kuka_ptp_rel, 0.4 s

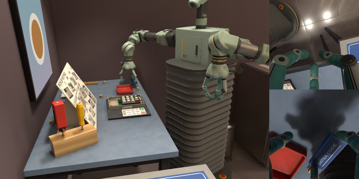R joints 67 89 -81 133 -129 96 40, 295 -409 908, 0 0 -100, -91 41 0, 100, tips 0 -56 147, 51 29 147, -51 30 147. L joints 82 78 -64 127 -130 134 81, 341 383 1049, 0 0 -100, 17 99 0, 25, tips 0 20 147, 18 -10 147, -18 -10 147. Torso joints 384. Base. Camera 1148 978 1446, -51 -79 -35, -83 55 -4

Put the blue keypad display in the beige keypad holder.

R: PTP_REL {A1 6.41, A2 -14.85, A3 -1.72, A4 -11.95, A5 -1.45, A6 6.38, A7 -0.64}
R: GRIP(83.9)
R: SET_index({index_x -1.8, index_y -1.7, index_z 0.3})
R: SET_middle({middle_x 0.9, middle_y -1.0, middle_z -0.4})
L: PTP_REL {A1 -0.02, A2 0.15, A3 0.10, A4 0.19, A5 0.10, A6 -0.04, A7 0.08}
L: GRIP(24.9)
